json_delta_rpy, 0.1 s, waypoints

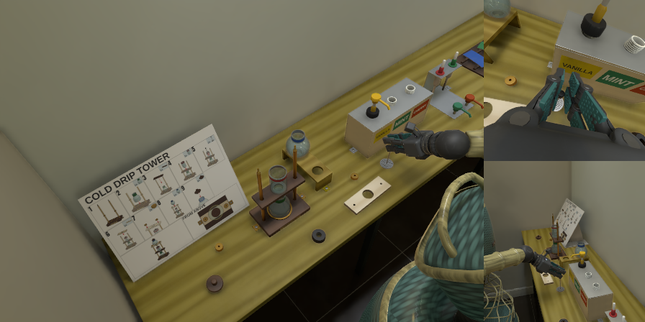R 641 -313 873, 75 20 -63, 25 -97 0, 12. Camera -29 366 1885, 62 -14 -77, -35 -93 -10

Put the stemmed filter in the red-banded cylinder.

{"arm": {"position": {"x": -0.1, "y": 2.6, "z": 12.6}, "rotation": {"roll": -0.4, "pitch": 0.0, "yaw": -0.3}, "grip": 0.07}}
